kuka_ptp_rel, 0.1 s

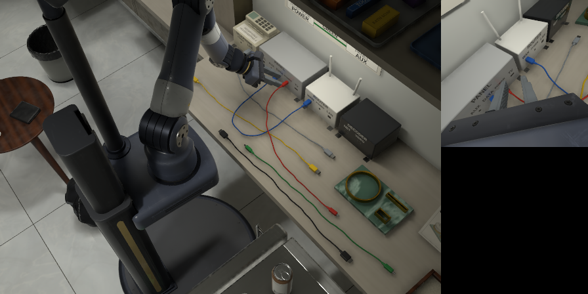R joints -32 50 107 84 -46 -29, 518 98 112, 67 -43 -61, -54 -84 -1, 28. Torso joints 536. Camera -165 -816 1418, 24 51 -83, 84 -54 -9

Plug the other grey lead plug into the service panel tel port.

PTP_REL {A1 2.38, A2 -0.06, A3 -0.13, A4 1.64, A5 -0.56, A6 -0.26}
